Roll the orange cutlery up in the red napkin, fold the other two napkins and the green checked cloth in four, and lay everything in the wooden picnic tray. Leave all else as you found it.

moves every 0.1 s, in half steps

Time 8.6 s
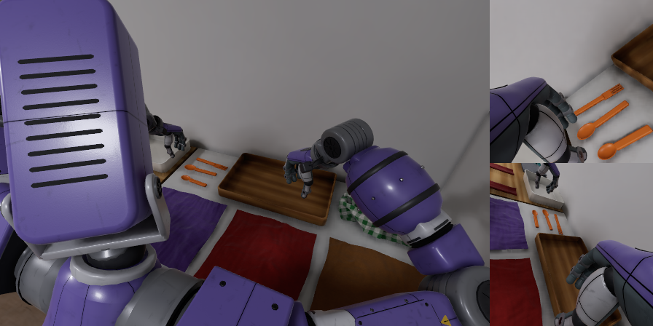C536 R527609371500600500460499592045t515517624i521576626m504577625r488577622e569588288 L430631447500600500454500411036t515479624i521428625m504428625r488427622e365561377

R498500501
R494498500500500504500
R486496502500500511500
R477496503502500516500e500498496
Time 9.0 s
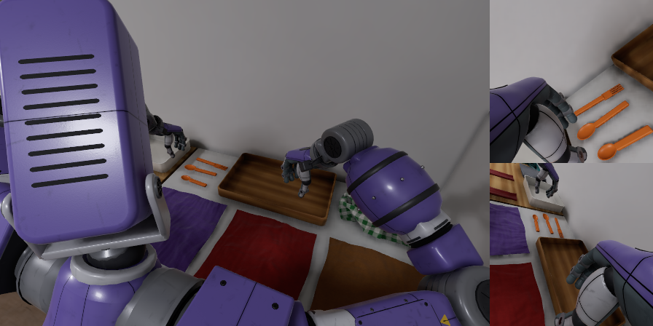C536 R525608372494600501461497592045t515517624i521576626m504577625r488577622e569588288 L430631447500600500454500411036t515479624i521428625m504428625r488427622e365561377

R470494502503502523500e502496488
R464488502502502532500e502496488
R458482503503504538500e502498488
R454476504503506544500e502502488
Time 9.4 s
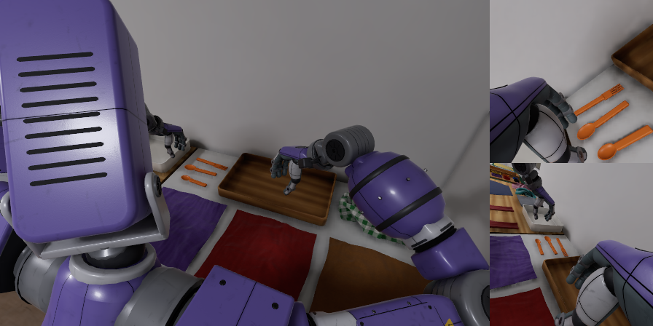C536 R516605372471596503465486593045t515517624i521576626m504577625r488577622e569587286 L430631447500600500454500411036t515479624i521428625m504428625r488427622e365560377

R455468506503508549500e503502486
R456458508502510556500e503500481
R462446512501514565500e502498480
R472438516499518570500e503498477
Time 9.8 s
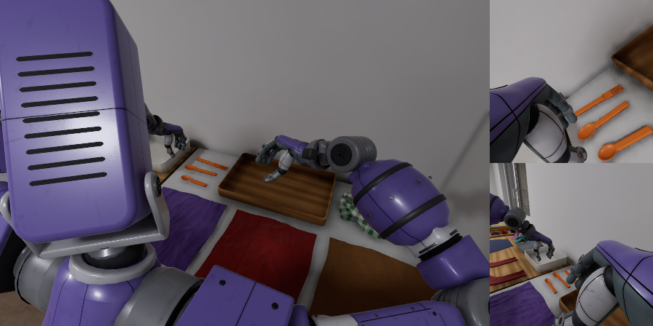C536 R505594375434574509482473595045t515517624i521576626m504577625r488577622e570587282 L430631447500600500454500411036t515479624i521428625m504428625r488427622e365560377

R487432521495524576500e502500480
R505426526495530580500e503502475
R528426531494536583500e502500473
R555432538491540586500e502500473
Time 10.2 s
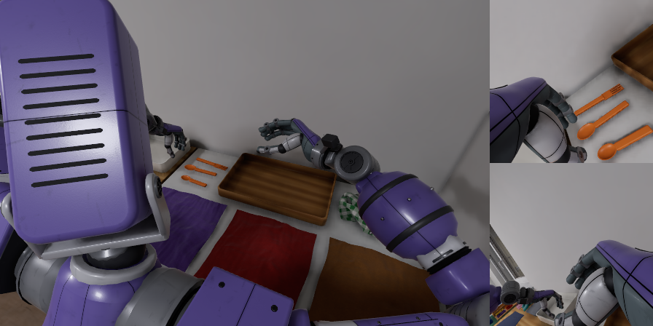C536 R507576382407525526521478595045t515517624i521576626m504577625r488577622e570587278 L429631447500600500454500411036t515479624i521428625m504428625r488427622e365561377

R583442543488546590500e501500476
R611456538483552589500
R506498493500500500500 B500500500
R495502489 B500500500
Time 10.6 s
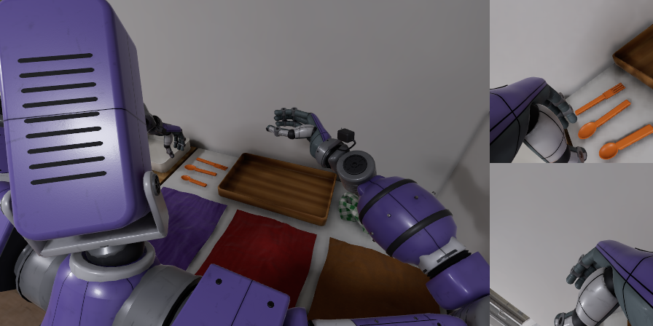C536 R513571387408501538538491592045t515517624i521576626m504577625r488577622e570587275 L429632448501600500454500411036t515479624i521428625m504428625r488427622e365561377

hold
hold
hold
R505500496
R499500498500500500500
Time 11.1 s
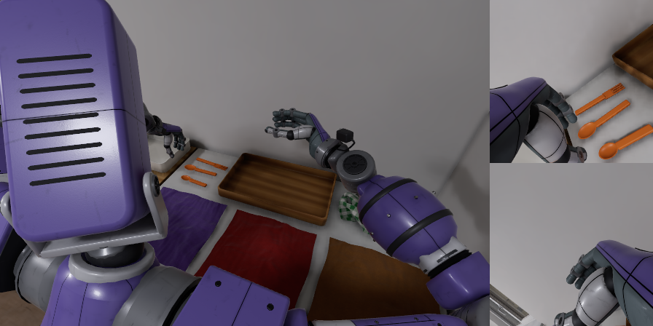C536 R513571387407503537537490592045t515517624i521576626m504577625r488577622e570587276 L429631448501600500454500411036t515479624i521428625m504428625r488427622e365561377

R494500502
R489500505
R485500506
R506500498
L510502502
L515508509
L526516520
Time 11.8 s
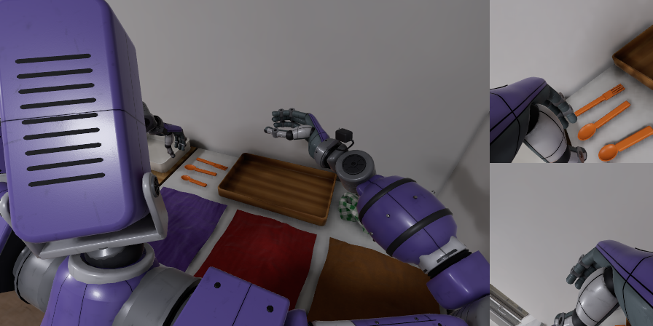C536 R512571386407502537537490592045t515517624i521576626m504577625r488577622e570586276 L430632449501600500454500411036t515479624i521428625m504428625r488427622e366561378

L534522529499502503500
L543530541499504503500
L551536548
L554540551500502500500
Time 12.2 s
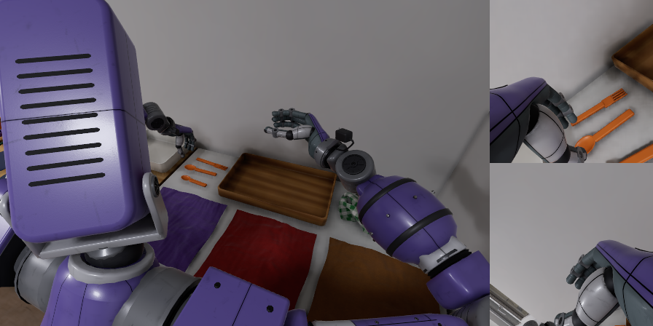C536 R512571386407502537537490592045t515517624i521576626m504577625r488577622e570586276 L438638457500600499453499412036t515479624i521428625m504428625r488427622e378564385

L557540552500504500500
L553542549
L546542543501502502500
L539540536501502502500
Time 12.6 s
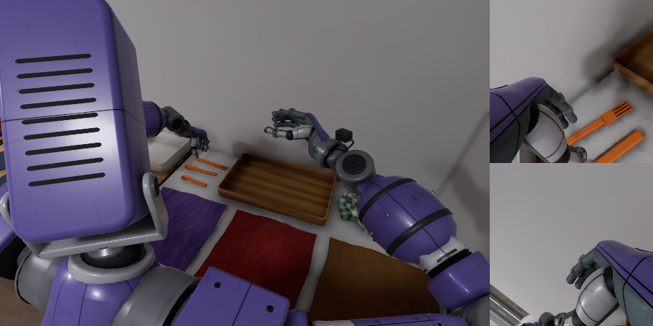C536 R512571386407502537537490592045t515517624i521576626m504577625r488577622e570586276 L448647467499600498451498413036t515479624i521428625m504428625r488427622e394575391

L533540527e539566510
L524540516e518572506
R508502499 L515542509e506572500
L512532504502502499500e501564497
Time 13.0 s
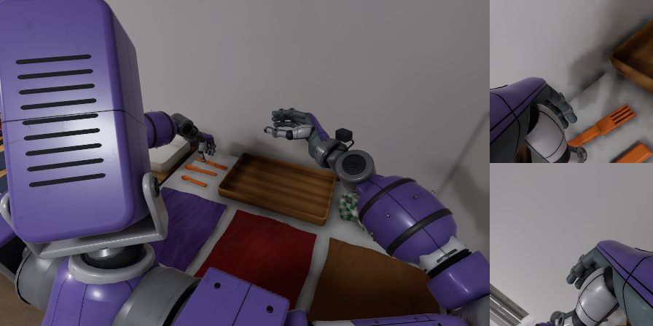C536 R512571386407502537537490592045t515517624i521576626m504577625r488577622e570586276 L453656472499600498450498413036t515479624i521428625m504428625r488427622e400589393

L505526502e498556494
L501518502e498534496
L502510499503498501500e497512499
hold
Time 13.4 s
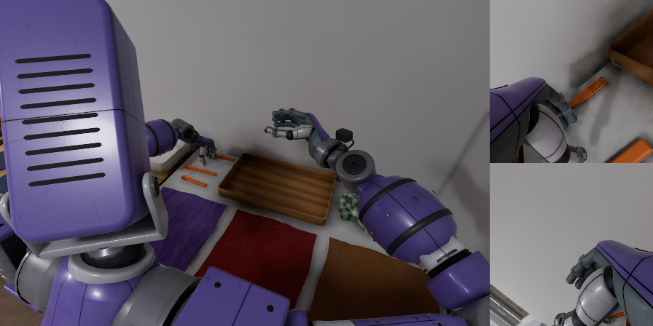C536 R512571386407502537537490592045t515517624i521576626m504577625r488577622e570586276 L453661472499600499450499413036t515479624i521428625m504428625r488427622e399597392

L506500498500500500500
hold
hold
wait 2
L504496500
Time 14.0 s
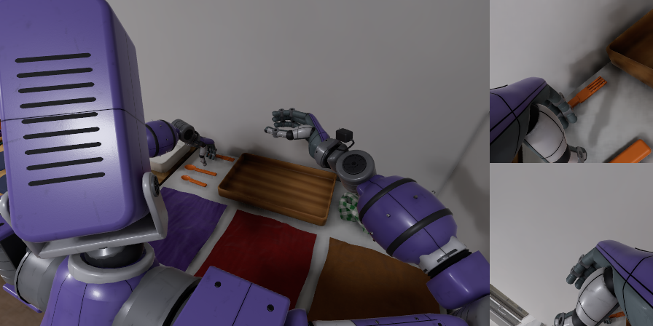C536 R512571386407502537537490592045t515517624i521576626m504577625r488577622e570586276 L453661472499600499450499413036t515479624i521428625m504428625r488427622e399597392

L504494500
L503490497
L501486493501498502500
L499482492
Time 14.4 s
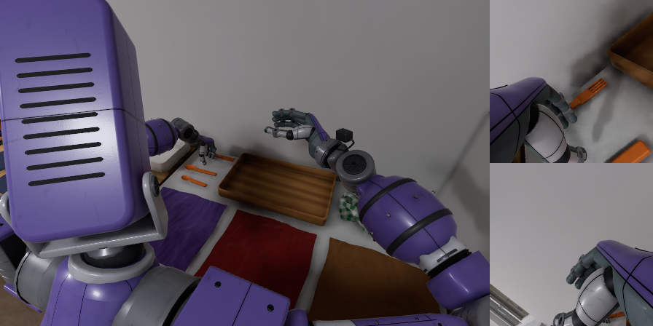C536 R512571386407502537537490592045t515517624i521576626m504577625r488577622e570586276 L453659472499600499450499413036t515479624i521428625m504428625r488427622e398596392

L496478491502498499500e477474501
L495474487502496499500e472466501
L492472486e474466500
R506502498500500500500 L491470484500498500500e473468498
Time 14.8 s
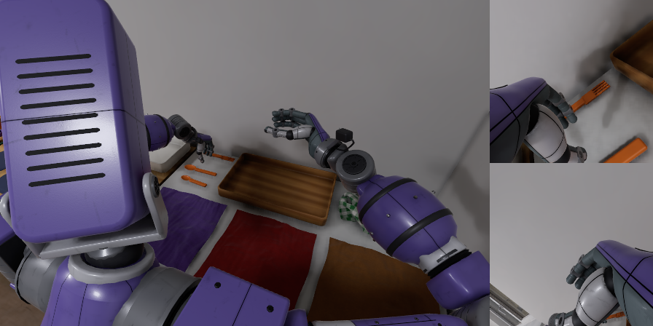C536 R512571386407502537537490592045t515517624i521576626m504577625r488577622e570586276 L451654469500600500452500412036t515479624i521428625m504428625r488427622e393590392

L489468485500498500500e470476495
L487464484
L484464483498498501500
L482462484
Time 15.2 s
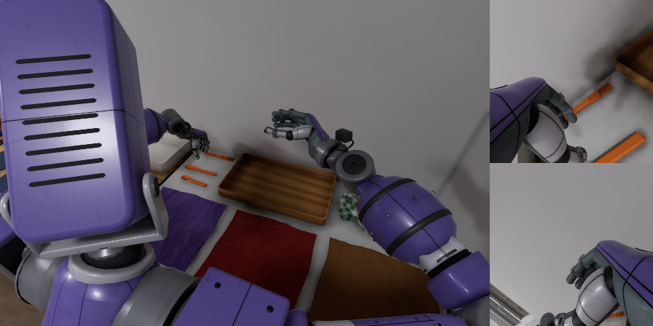C536 R512571386407503537537490593045t515517624i521576626m504577625r488577622e570586276 L447647466500600500454500411036t515479624i521428625m504428625r488427622e386585391

L481464482500498500500
L481464482500498500500
L480464483
R508500499 L475466478499498503500
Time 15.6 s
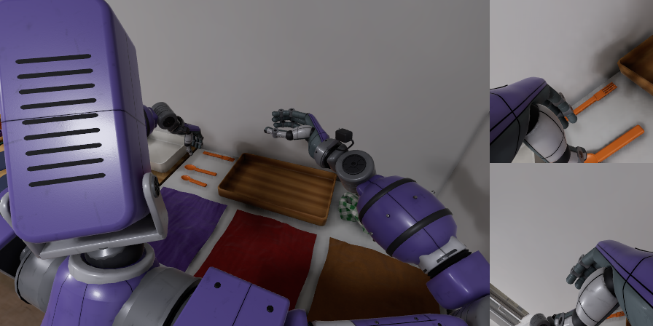C536 R512571386407503537537490593045t515517624i521576626m504577625r488577622e570586276 L442639462500600500455500411036t515479624i521428625m504428625r488427622e378581388

L471468473
L465468469500498500500
L460470467
L457470464
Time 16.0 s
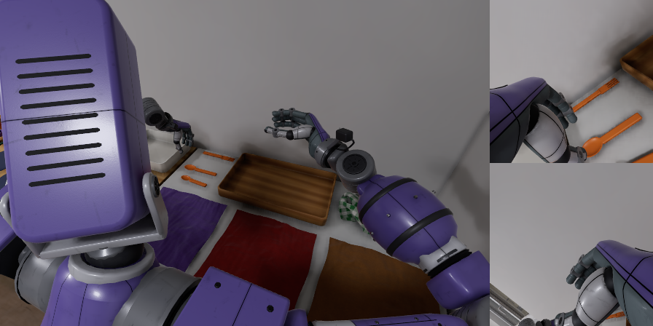C536 R512571386407503537537490593045t515517624i521576626m504577625r488577622e570586276 L434632456500600500456500410036t515479624i521428625m504428625r488427622e368577383

L457472464
L455472465
L454470463498498501500
L456470462
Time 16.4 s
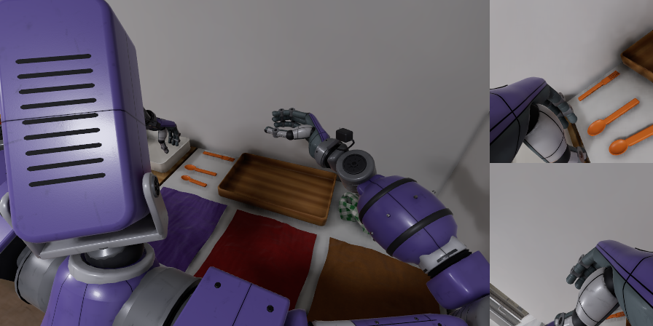C536 R512571386407503537537490593045t515517624i521576626m504577625r488577622e570586276 L423626448500600500457500410036t515479624i521428625m504428625r488427622e357577376

L457470464
L455470465
L457470464501498502500
L457472464
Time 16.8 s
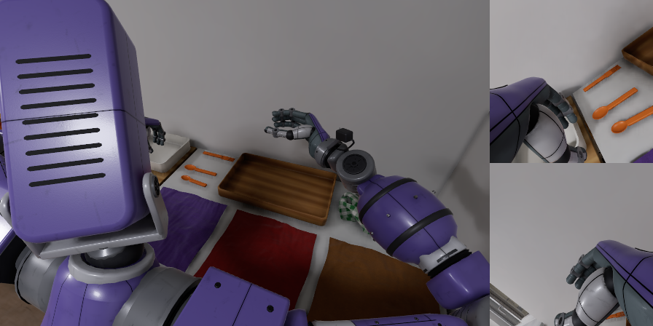C536 R512571386407503537537490593045t515517624i521576626m504577625r488577622e570586276 L412620441500600500457500410036t515479624i521428625m504428625r488427622e347578367

L457472464
L457470464498500501500
L460472467498498501500
L466476471
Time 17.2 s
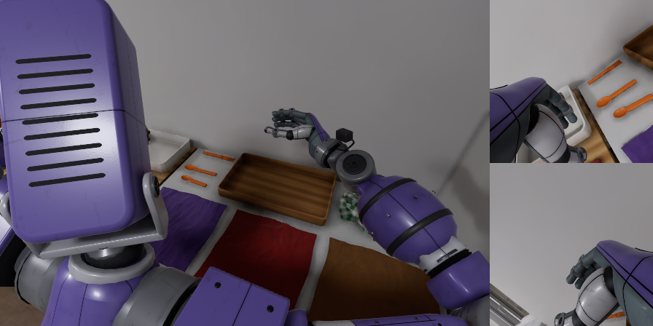C536 R512571386407503537537490593045t515517624i521576626m504577625r488577622e570586276 L402614433500600500458500409036t515479624i521428625m504428625r488427622e340581359

L473480477
L482486484
L492492490
L500496494
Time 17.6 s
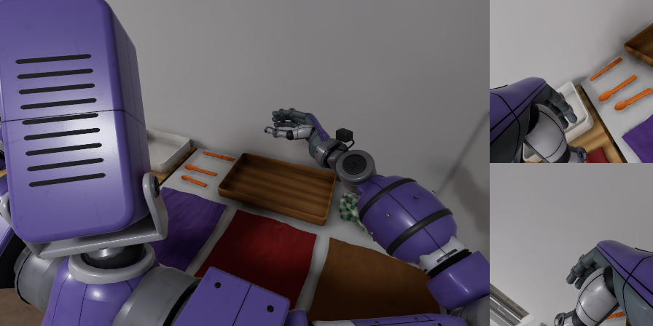C536 R512571386407503537537490593045t515517624i521576626m504577625r488577622e570586276 L397611430500600500458500409036t515479624i521428625m504428625r488427622e337583355

hold
L504498500
hold
hold
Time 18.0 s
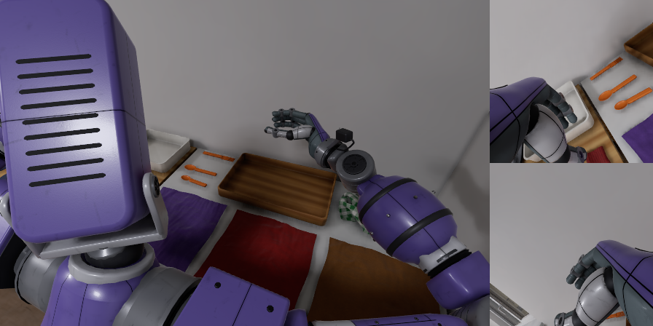C536 R512571386407503537537490593045t515517624i521576626m504577625r488577622e570586276 L396611430500600500459500409036t515479624i521428625m504428625r488427622e337583355

B501505500
B502513500
B503521501
B504527502
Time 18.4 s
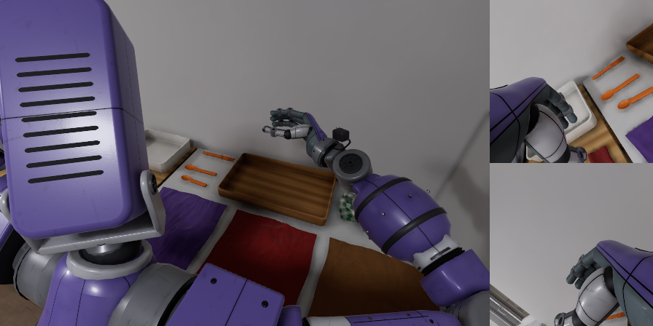C536 R510571389407502537537490592045t515517624i521576626m504577625r488577622e566586279 L393611432499600500459500409036t515479624i521428625m504428625r488427622e333583358

B505528502
B504524501
B503516501
B501507500
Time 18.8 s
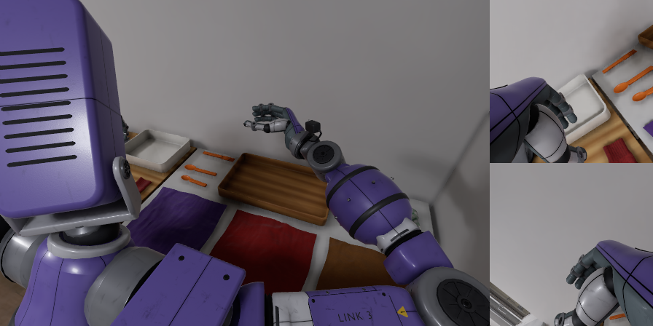C536 R500571395407503537536490593045t515517624i521576626m504577625r488577622e558586285 L383611438500600500459500409036t515479624i521428625m504428625r488427622e324583363

L503498497
hold
hold
hold
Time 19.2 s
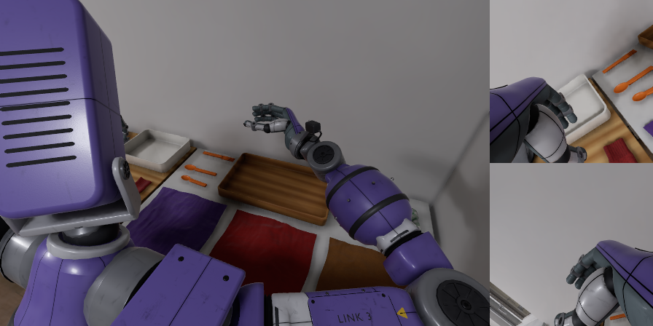C536 R500571395407502537536490593045t515517624i521576626m504577625r488577622e557586285 L384611438499600500459500409036t515479624i521428625m504428625r488427622e324583363

hold
hold
hold
hold
L498500501
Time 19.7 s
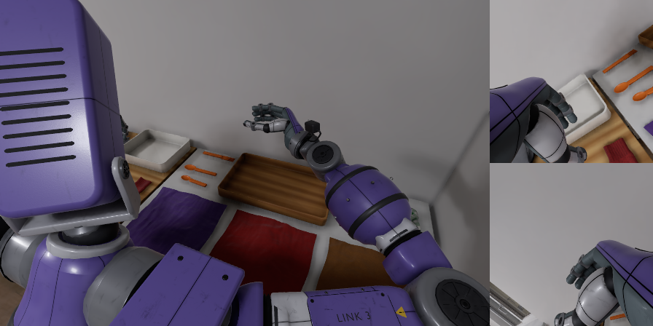C536 R500571395407502537536490593045t515517624i521576626m504577625r488577622e557586285 L384611438499600500459500409036t515479624i521428625m504428625r488427622e324583363

L494502502500498500500
L490502502500496500500
L488502503500496500500
L484504502500494500500
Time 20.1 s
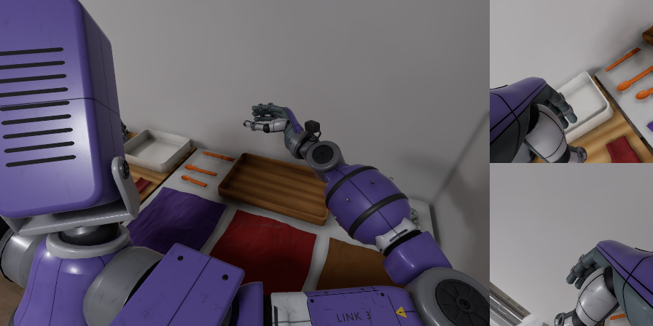C536 R500571395407502537536490593045t515517624i521576626m504577625r488577622e557586285 L382611438499600500461500408036t515479624i521428625m504428625r488427622e324583362

L480506504499494498500
L478508505499494498500
L476510506499492498500
L476512506499490498500
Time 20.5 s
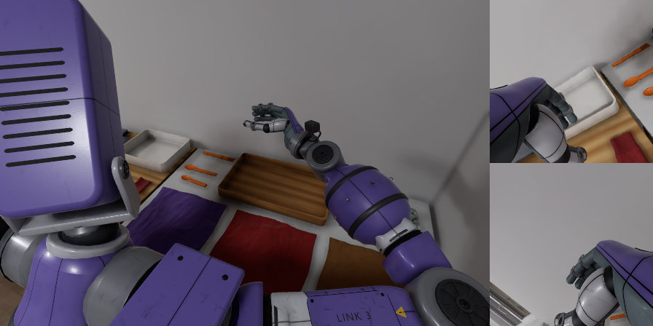C536 R500571395407502537536490593045t515517624i521576626m504577625r488577622e557586285 L376613439501600499467500406036t515479624i521428625m504428625r488427622e323585361

L476516506498490496500e494512490
L476518506498492496500
L476520506498492496500
L483522507498492494500
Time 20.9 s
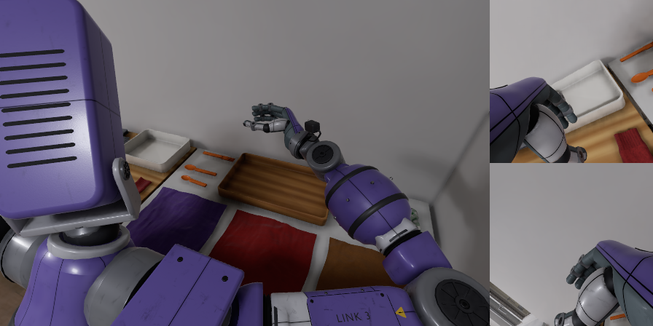C536 R500571395407502537536490593045t515517624i521576626m504577625r488577622e557587285 L372617441504600498473499404036t515479624i521428625m504428625r488427622e322587359

L488526507498492494500
L493530509498494494500
L499530509497496493500
L508530510495496493500
